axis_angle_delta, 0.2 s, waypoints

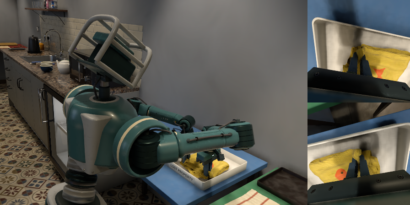R 501 -99 825, 9 2 -100, -100 -1 -9, 8. L 489 31 825, 8 0 -100, 100 -2 8, 9. Base. Camera -380 -802 1507, 58 75 -31, 80 -60 5

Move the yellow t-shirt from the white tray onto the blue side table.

right position: -0.1 -0.1 0.4; rotation: -0.80 0.59 0.00 0.7; gripper: 0.7
left position: 0.0 0.0 0.4; rotation: 0.90 0.44 -0.02 0.4; gripper: 0.7
